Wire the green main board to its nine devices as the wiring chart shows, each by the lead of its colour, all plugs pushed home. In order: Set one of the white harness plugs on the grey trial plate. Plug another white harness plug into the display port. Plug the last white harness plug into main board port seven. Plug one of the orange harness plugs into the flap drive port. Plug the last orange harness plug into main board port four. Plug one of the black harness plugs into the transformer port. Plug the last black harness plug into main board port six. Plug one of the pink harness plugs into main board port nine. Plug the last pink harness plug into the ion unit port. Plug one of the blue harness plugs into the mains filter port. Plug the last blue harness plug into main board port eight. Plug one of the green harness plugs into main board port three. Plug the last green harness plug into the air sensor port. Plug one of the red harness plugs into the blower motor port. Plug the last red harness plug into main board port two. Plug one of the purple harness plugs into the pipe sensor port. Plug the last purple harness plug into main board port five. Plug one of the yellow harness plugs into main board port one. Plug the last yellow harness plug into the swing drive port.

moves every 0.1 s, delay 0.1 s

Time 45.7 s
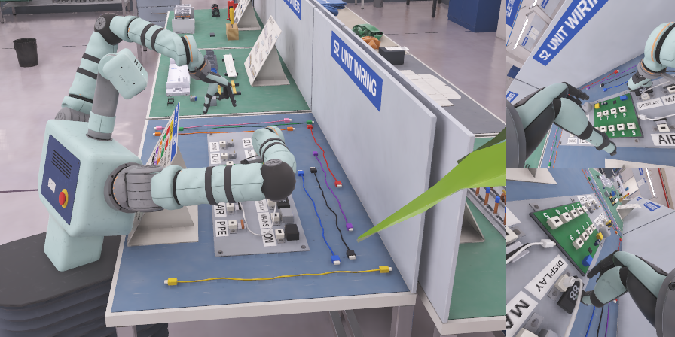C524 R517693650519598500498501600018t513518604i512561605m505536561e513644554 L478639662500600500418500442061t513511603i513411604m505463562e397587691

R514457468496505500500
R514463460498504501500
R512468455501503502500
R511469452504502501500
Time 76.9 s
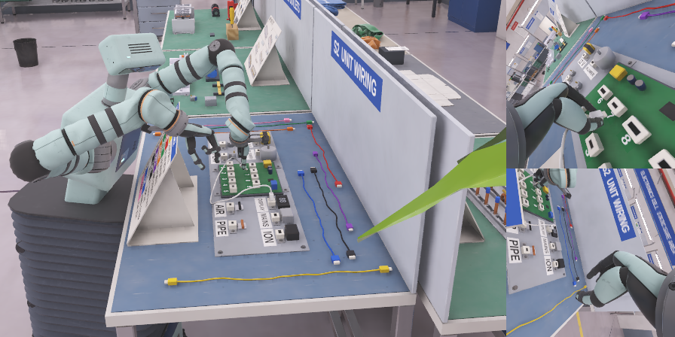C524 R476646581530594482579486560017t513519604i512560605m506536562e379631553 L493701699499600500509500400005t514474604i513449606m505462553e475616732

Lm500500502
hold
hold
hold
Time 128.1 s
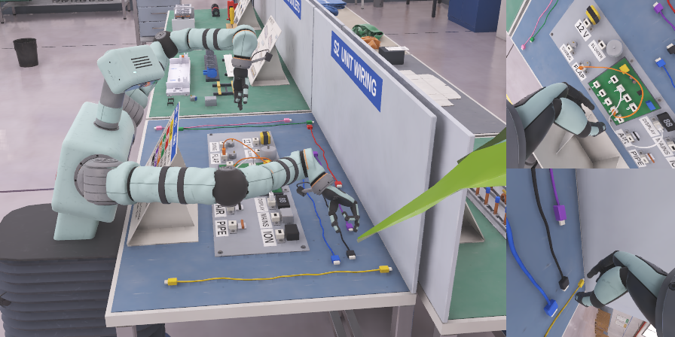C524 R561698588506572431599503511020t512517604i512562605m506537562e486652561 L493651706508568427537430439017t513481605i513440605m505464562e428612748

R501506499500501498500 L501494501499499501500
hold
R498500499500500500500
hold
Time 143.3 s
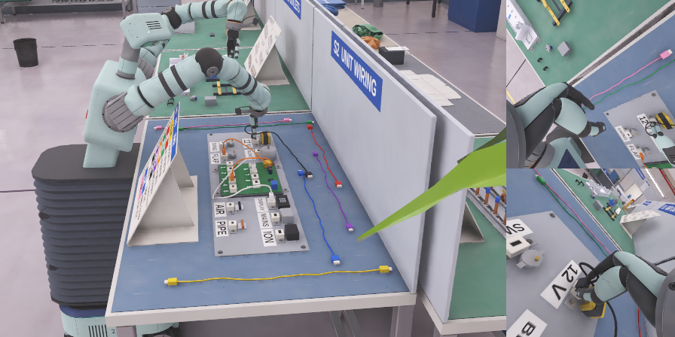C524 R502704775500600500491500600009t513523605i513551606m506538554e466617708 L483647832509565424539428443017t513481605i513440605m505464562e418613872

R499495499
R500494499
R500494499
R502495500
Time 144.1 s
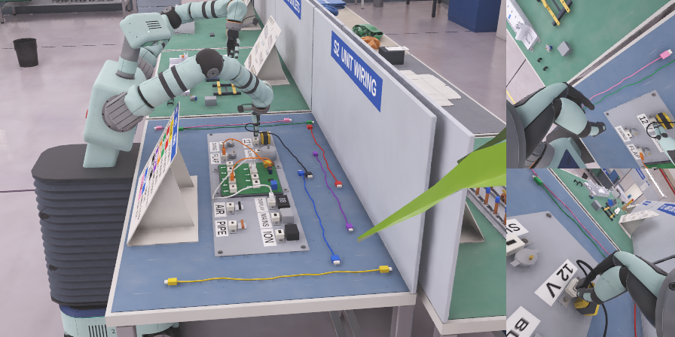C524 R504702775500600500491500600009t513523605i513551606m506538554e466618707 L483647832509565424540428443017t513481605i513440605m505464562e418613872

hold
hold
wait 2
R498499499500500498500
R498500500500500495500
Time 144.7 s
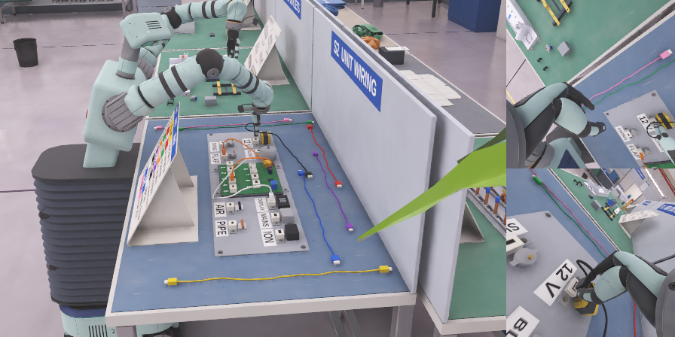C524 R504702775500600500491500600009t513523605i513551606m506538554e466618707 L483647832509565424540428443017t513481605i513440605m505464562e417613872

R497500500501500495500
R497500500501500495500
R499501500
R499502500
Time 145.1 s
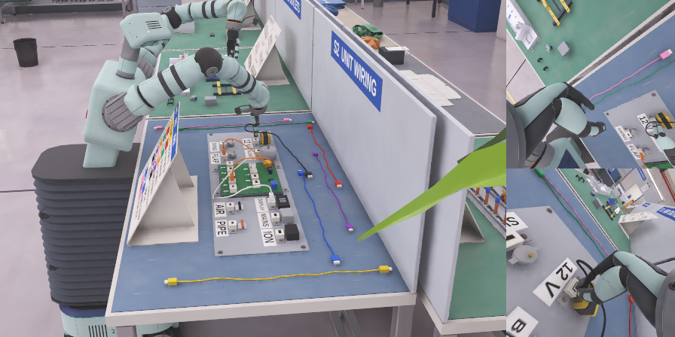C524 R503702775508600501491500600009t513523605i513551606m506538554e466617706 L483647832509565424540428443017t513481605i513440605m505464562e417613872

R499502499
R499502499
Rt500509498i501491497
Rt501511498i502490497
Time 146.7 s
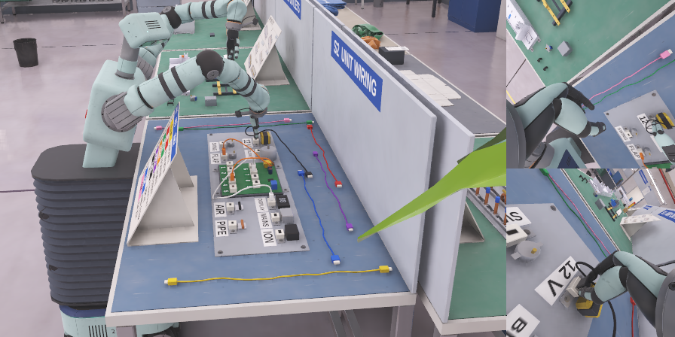C524 R503705775508600501487500599006t512525604i513551606m506538553e467619706 L483647832509565424540428443017t513481605i513440605m505464562e418613872

R501506499500506500500
R499504499500507500500
R498505499500505500500
R498506499500501500500
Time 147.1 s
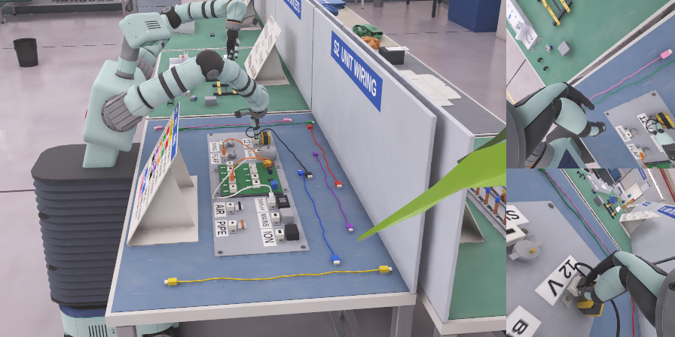C524 R504705775508600501492500600007t512525604i513551606m506538553e467619707 L483647832509565424539428443017t513481605i513440605m505464562e418613872

R498506499500498500500
hold
R499507499500499501500
hold
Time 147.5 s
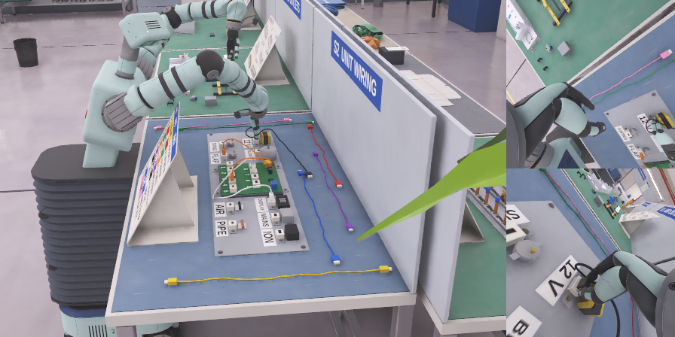C524 R504706775508600501491500600007t512525604i513550606m506538553e467619706 L483647832509565424539428443017t513481605i513440605m505464562e418613872

hold
hold
R499500499t505533485i507468482
R499501499t503518494i503484493m499500503
R499502499t501499500i500504499m500498505
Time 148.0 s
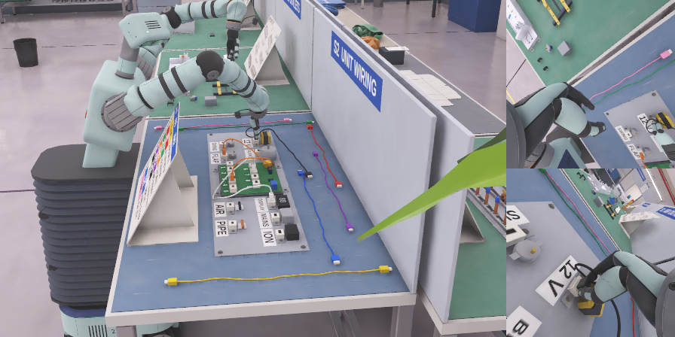C524 R504706775508600501491499600007t512525604i513550606m506538553e467619706 L483647832509565424539428443017t513481605i513440605m505464562e418613872

R498498498t500493500i499511500m500499505
R500486498500499499500t500492500i499512500m500500503
R502470497501498497500t501492500i500511500m500500502
R500453490504495492500t501497500m500500502
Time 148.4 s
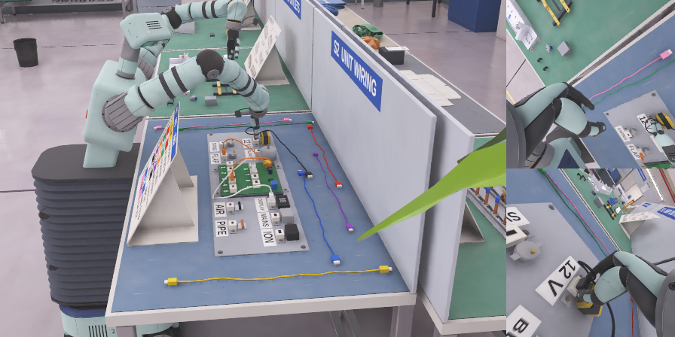C524 R504705775507600501491500600013t512521604i513556605m506536558e466618706 L483647832509565424540428443017t513481605i513440605m505464562e418613872

R498444482507491487500i500501500m500500504
R495446474510487482500t500501500i500498500
R492452468513485479500
R491457463515483479500
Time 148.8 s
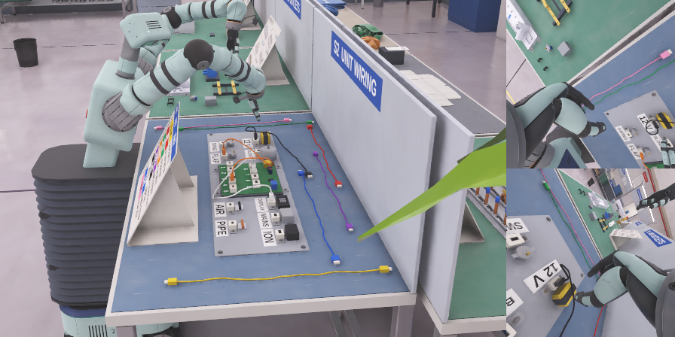C524 R504684770522597510480494598021t513516604i513564605m506536561e459607691 L483647832509564424539428443017t513481605i513440605m505464562e417613872

R490460459516481480500
R489460455516481482500
R489459451515483484500
R490459450513485486500
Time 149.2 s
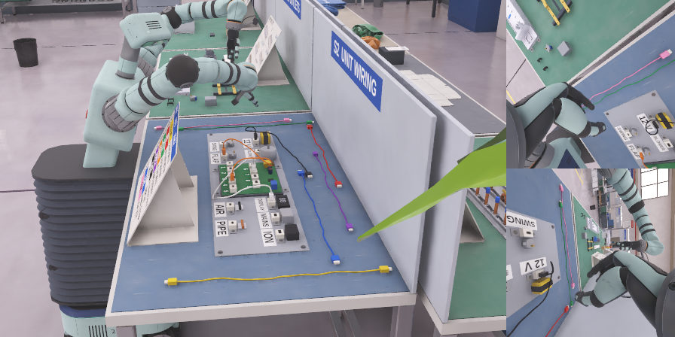C524 R500663753545578544449482584020t513517604i513562605m506537563e450613660 L483647832509565424540428443017t513481605i513440605m505464562e418613872

R491460451510488487500
R493460452508492486500
R494460452506496484500
R496460451505500481500
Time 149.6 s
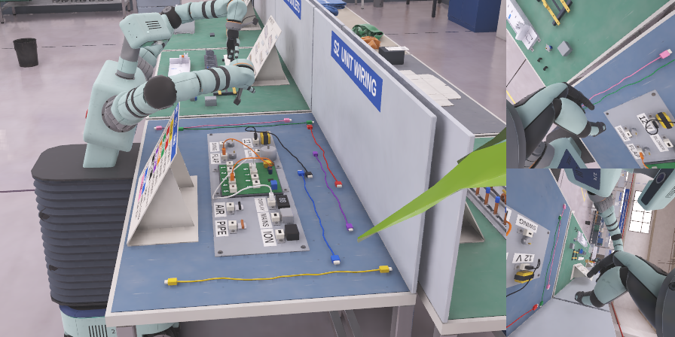C524 R497647734550561562433482572020t513517604i513562605m506537563e436622642 L483647832509565424540428443017t513481605i513440605m505464562e418613872

R497463453504503479500
R498470461502505481500
R499479472501505485500
R500489486501503491500
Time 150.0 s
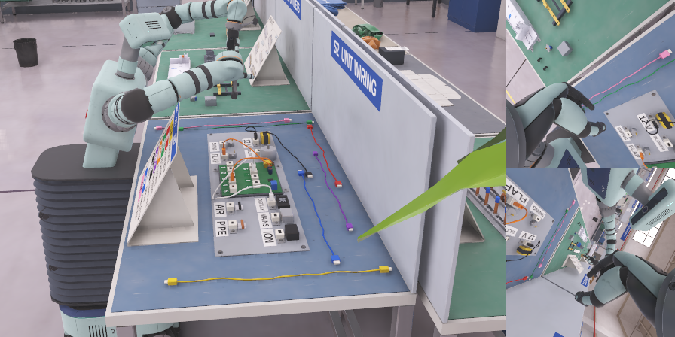C524 R496630714566539565431498572020t513517604i513562605m506537563e423627633 L483647832509565424540428443017t513481605i513440605m505464562e418613872

R500496496
hold
hold
hold
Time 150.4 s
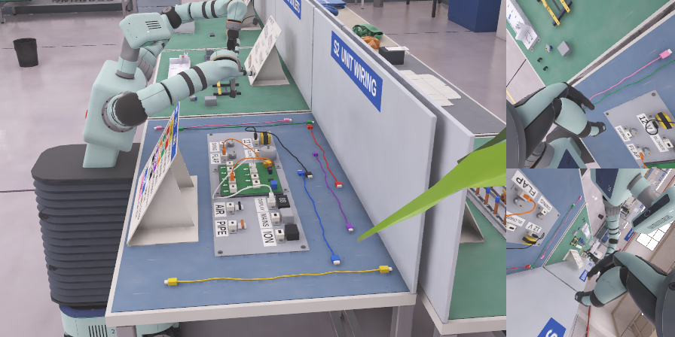C524 R497627708572531562433504574020t513517604i513562605m506537563e420629632 L483647832509565424540428443017t513481605i513440605m505464562e418613872

hold
hold
R499498501
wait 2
R498499501
hold
B499496496
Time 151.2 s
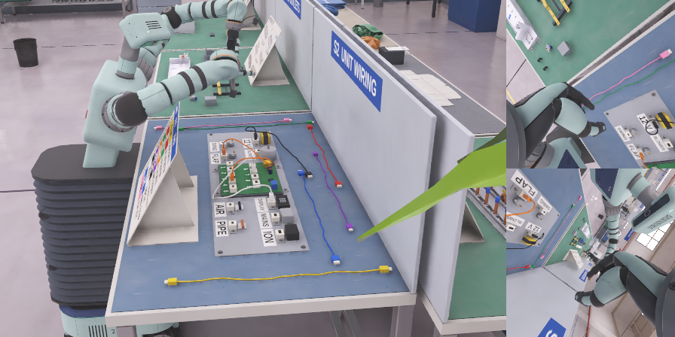C524 R497627709572531562433504574020t513517604i513562605m506537563e420629632 L483647832509565424540428443017t513481605i513440605m505464562e418613872

B496485485
B492471471
B488459458
B486451450
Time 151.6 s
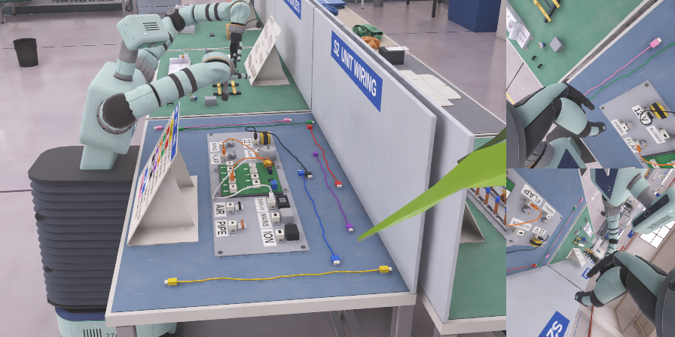C524 R492626694576532557438505578020t513517604i513562605m506537563e413629622 L487648817504564423536427441017t513481605i513440605m505464562e422613863

B485448447
B485451449
B487459457
B491470469
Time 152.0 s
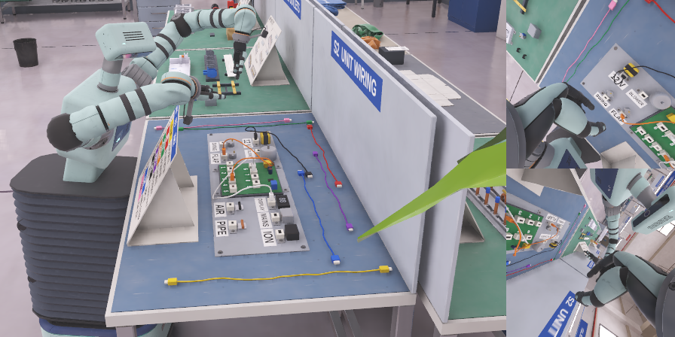C524 R475627649584531546451504587020t513517604i513562605m506537563e387629595 L489647772492565425526428435017t513481605i513440605m505464562e433613831

B496484484
hold
hold
hold
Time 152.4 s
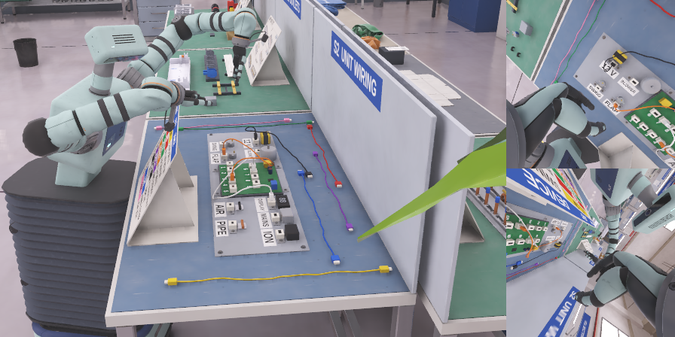C524 R470627640585531542455504589020t513517604i513562605m506537563e376628585 L489647762489565425524428435017t513481605i513440605m505464562e436613818

hold
hold
hold
hold
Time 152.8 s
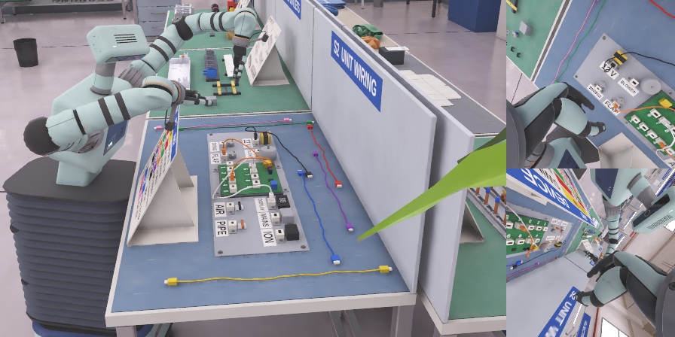C524 R470627640585531542455504589020t513517604i513562605m506537563e376629585 L488647762489565425523428435017t513481605i513440605m505464562e435613818

hold
hold
L507506492502504495500t500501500i500499500
L517514481504509488500t500502500
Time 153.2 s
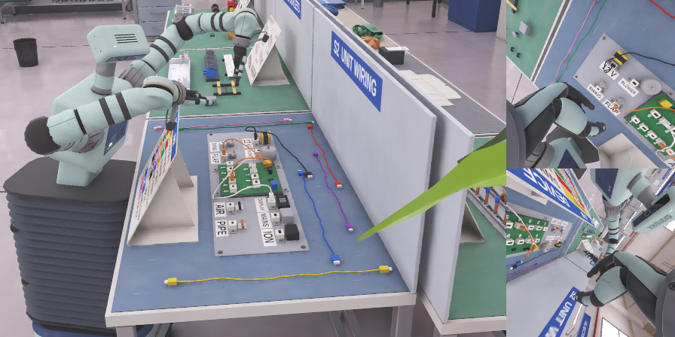C524 R470627640585531542455504589020t513517604i513562605m506537563e376629585 L489648762489565425522428434017t513481605i513440605m505464562e436613818

L526522472506513483500
L533528466507517479500
L536531463506519477500
L536531462506519476500
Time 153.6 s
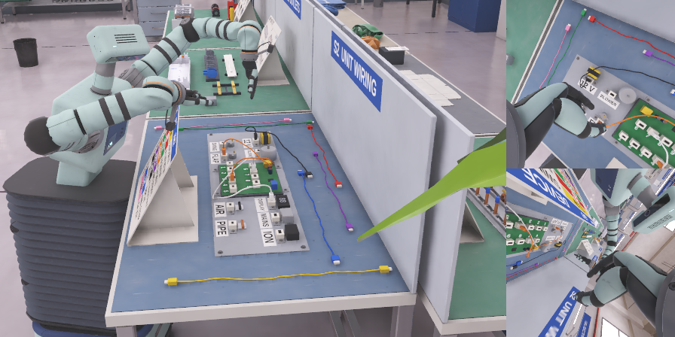C524 R470627640585531542455504589020t513517604i513562605m506537563e376629585 L502659750491574434488433427019t513483605i513439605m505464562e443613810

L536530462506519475500
L536529463505519475500
L536529463506520476500
L536530463507520477500e522515465
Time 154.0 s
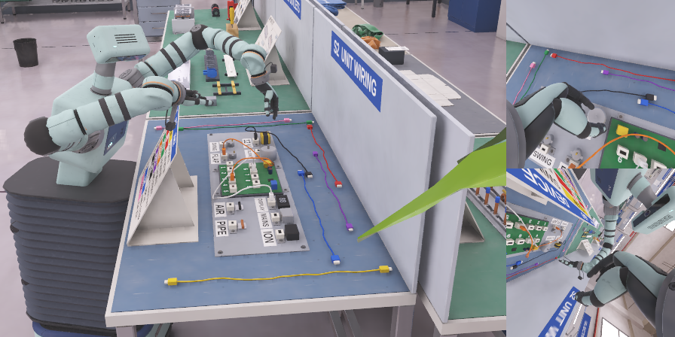C524 R470627640585531542455504589020t513517604i513562605m506537563e376629585 L519673733500582443446452431019t513483605i513439605m505464562e453617799

L536530462507521477500
L536530462507521477500
L535532463508521479500
L533533466508519481500
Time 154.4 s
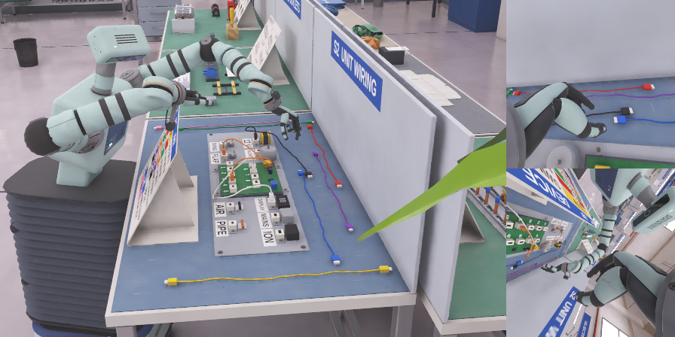C524 R470627640585531542455504589020t513517604i513562605m506537563e376629585 L533685719509586450419477446019t513483605i513439605m505464562e462625784

L523530475505514486500
L513523486502508492500
L506513494501503495500
L501504498500501497500
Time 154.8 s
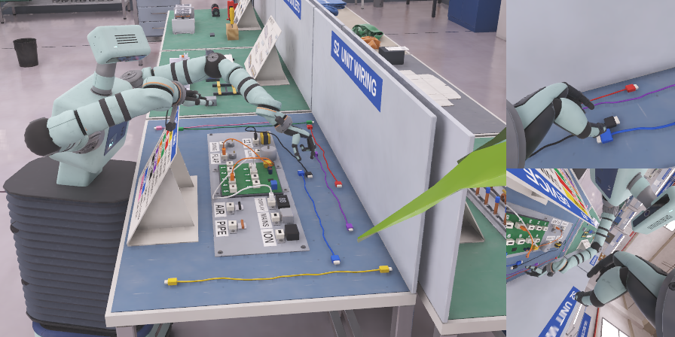C524 R470627640585531542455504589020t513517604i513562605m506537563e376629585 L544699708515588456407498464019t513483605i513439605m505464562e468637772

L499500500
hold
hold
hold
hold
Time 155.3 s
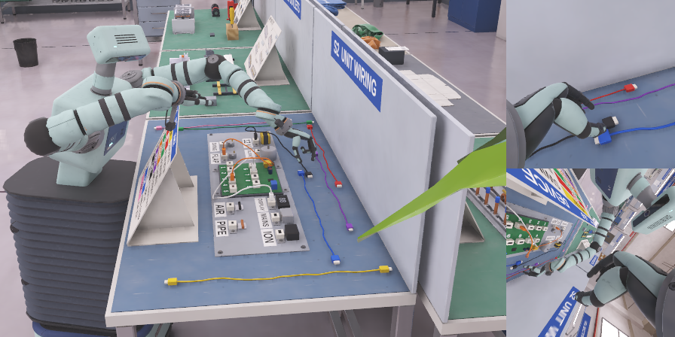C524 R470627640585531542455504589020t513517604i513562605m506537563e376629585 L545700707516588455406500465019t513483605i513439605m505464562e468638772

hold
hold
L499498502
L499498503
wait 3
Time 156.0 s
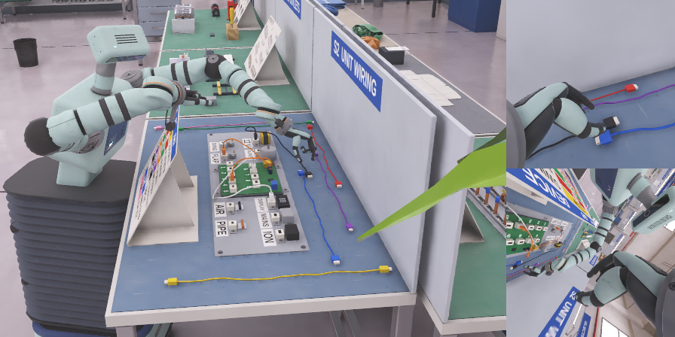C524 R470627640585531542455504589020t513517604i513562605m506537563e376629585 L545700707517588455406500465019t513483605i513439605m505464562e468638772

L499500504491500501500t500499500i500501500
L499501507483500501500
L498503509480500501500
L498504508479500502500
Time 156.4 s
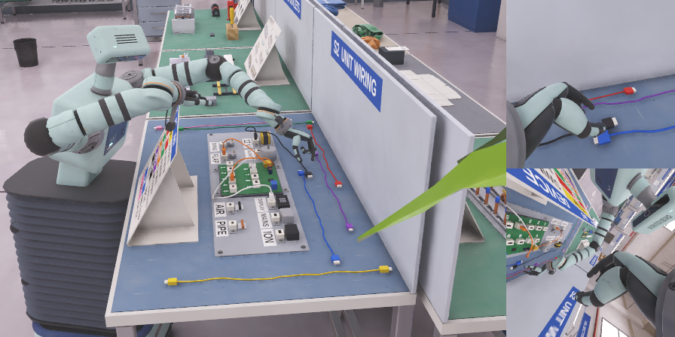C524 R470627640585531542455504589020t513517604i513562605m506537563e376629585 L545701708516580442406494466018t513483605i513439605m505464562e468640777

L499509503479499502500
L500515498481499501500
L501517493488500500500
L501515490
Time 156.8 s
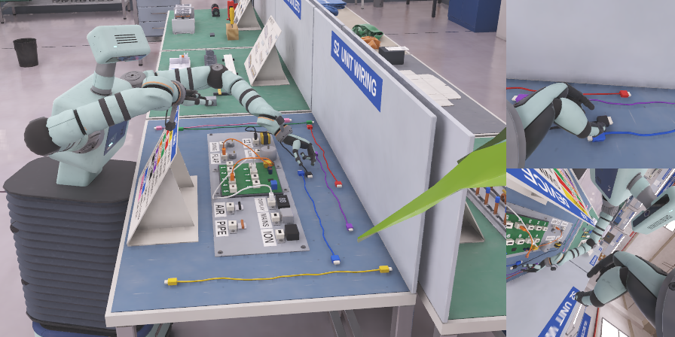C524 R470627640585531542455504589020t513517604i513562605m506537563e376629585 L545706708515561422407482468018t513482605i513439605m505464562e468651786

L500511490499500500500
L499506494
L499502497
L499500500
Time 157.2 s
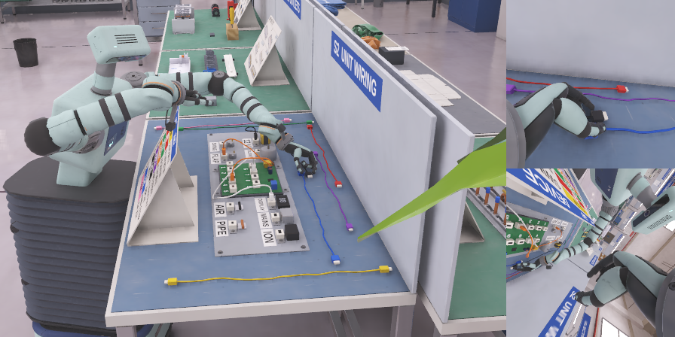C524 R470627640585531542455504589020t513517604i513562605m506537563e376629585 L546710704515559421407481469018t513482605i513439605m505464562e469656783

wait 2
Lt500497500i500502500
Lt500495500i500504500
Lt500495500i500504500
Lt500495500i500505500
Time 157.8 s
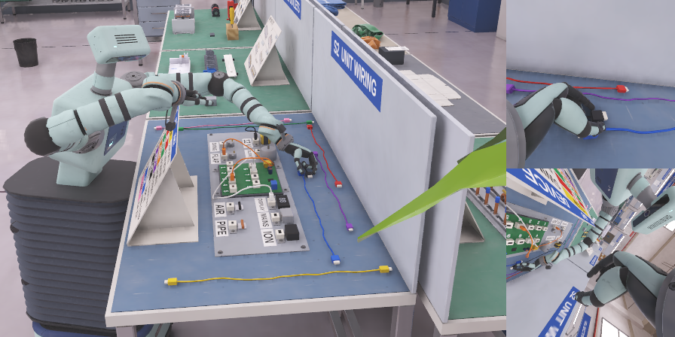C524 R470627640585531542455504589020t513517604i513562605m506537563e376629585 L546710704515559421407481469015t513480605i513441605m505464562e469657782

Lt500495500i500505500
Li500505500
Lt499495500i500505500
Lt499497499i500503499
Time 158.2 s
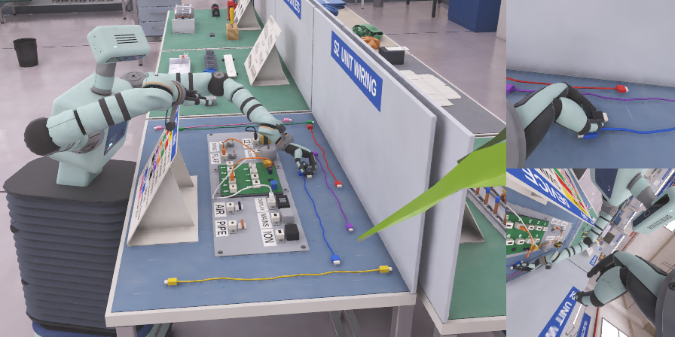C524 R470627640585531542455504589020t513517604i513562605m506537563e376629585 L546710704515559421407481469008t514476605i513446606m505464562e469657782

Lt500493498i501506498m500500498
Li501507498m500500497
Lt500491498i501508498
Lm500500497
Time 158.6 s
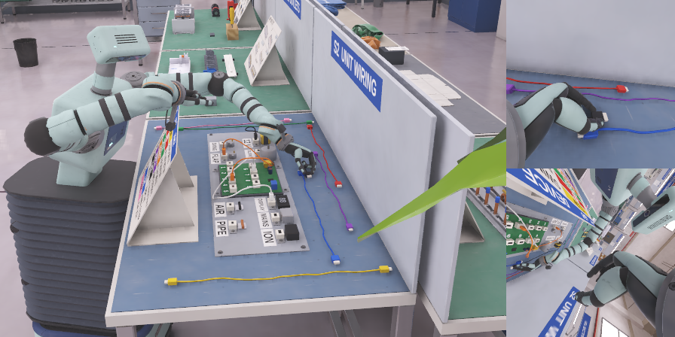C524 R470627640585531542455504589020t513517604i513562605m506537563e376629585 L546710704515559421407481469007t514475605i513447605m505464561e469657782

Lm500500497
Lt499493498i501507498
Lt499492497i501508497m500500497
L498497501
L497485501501500500500i501509497m500500498
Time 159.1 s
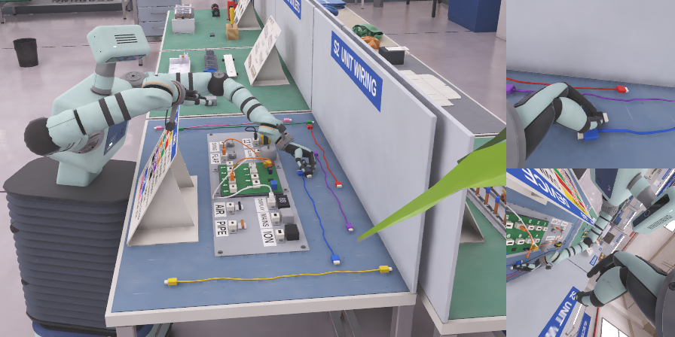C524 R470627640585531542455504589020t513517604i513562605m506537563e376629585 L546710704515559421407481469003t514471604i513449605m505463557e469657782

L494470502503501500500t500493498i501507498m500500498
L487455504508502500500t500497500i500502500m500499498
L478447506513502500500t500499500i500501500
L477455506514502500500t499502502i499497502m500500509
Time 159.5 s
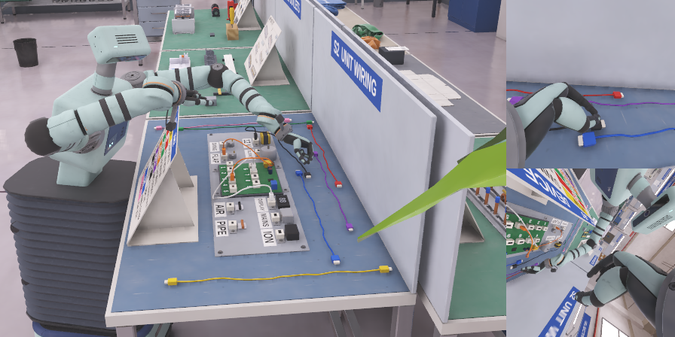C524 R470627640585531542455504589020t513517604i513562605m506537563e376629585 L544699705514564424406483469000t513466602i514455603m505463554e468647784

L486478504t500500502i500499502
hold
Lt500497501i500503501
Lt500496500i500504500
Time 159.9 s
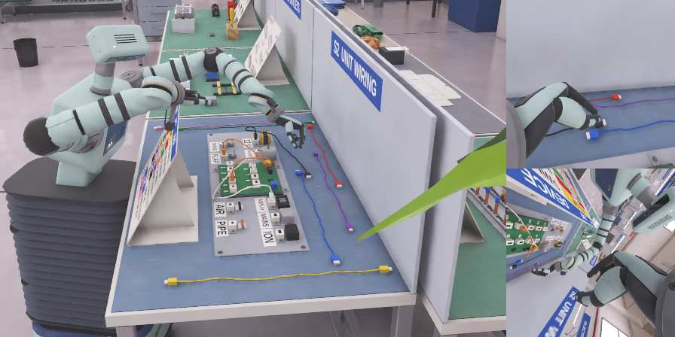C524 R470627640585531542455504589020t513517604i513562605m506537563e376629585 L538688706513573433406487469000t513467605i514453605m505463562e466636786

Lt500498499
Lt500493498i501506498m500500499
Lt500497499i500503499
Lt500507500i500493500
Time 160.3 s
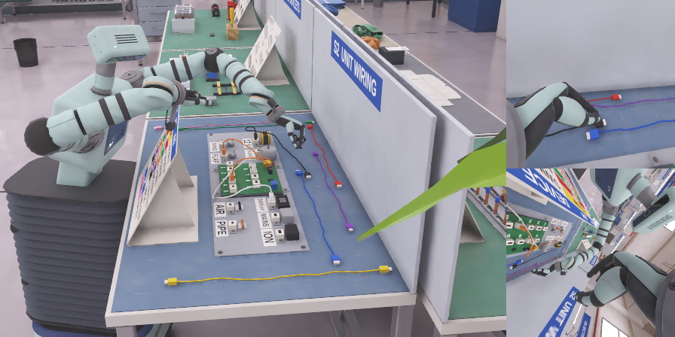C524 R470627640585531542455504589020t513517604i513562605m506537563e376629585 L538688706512573433406487469000t513465605i514455606m505463563e466635786

Lt500516500i499485500
Lt500518500i499483500m500500501
Li499488500
hold
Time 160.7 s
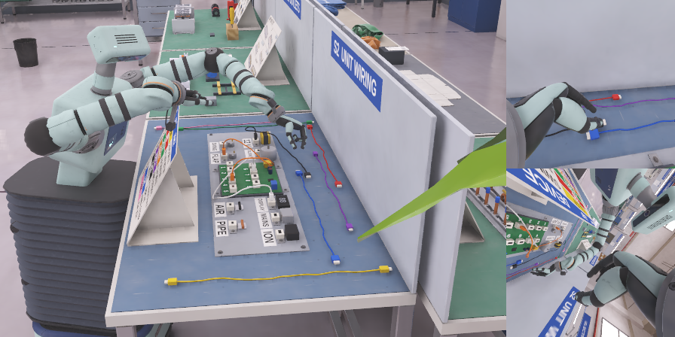C524 R470627640585531542455504589020t513517604i513562605m506537563e376629585 L538688706512573433406487469010t513476605i513444606m505463562e466635786

hold
hold
hold
hold
L501494502501499499500
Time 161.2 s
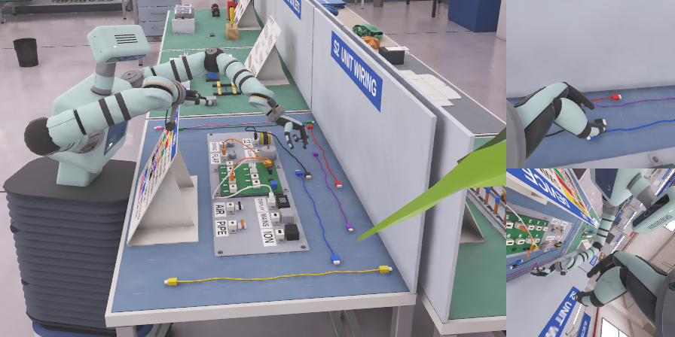C524 R470627640585531542455504589020t513517604i513562605m506537563e376629585 L538688706512573433406487469020t512483605i513438606m505463563e466635786

L504488504502498498500
L508502506504499496500
L511527507507501492500
L510536504506502493500
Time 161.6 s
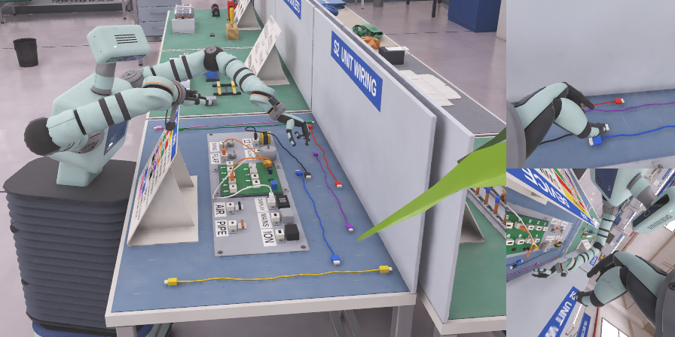C524 R470626640585531542455504589020t513517604i513562605m506537563e376629585 L540687708516575435406491467020t512483605i513438606m505463563e466635785

L505530500504501497500
L502517499
L499506499
L498500501500500499500
